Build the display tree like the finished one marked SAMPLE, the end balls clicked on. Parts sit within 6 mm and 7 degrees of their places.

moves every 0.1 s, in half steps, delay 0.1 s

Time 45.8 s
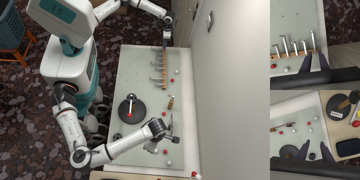C560 R519754318499600500451500413044e450696293 L551785510500600501508499600026e482698530

R515574491500514497500
R507546498500508497500
R503522500
hold
hold
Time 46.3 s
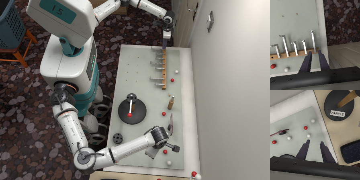C560 R522768316500600500443500418044e451701292 L551785510500600501508499600026e482698530

hold
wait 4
L499516502
L499532502
L502538501
L500534500
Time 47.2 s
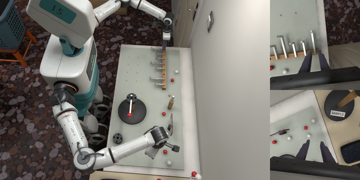C560 R522768316500600500443500418044e451701292 L551790510500600501508500600026e482699530

L500524500
L500516500
hold
hold
hold
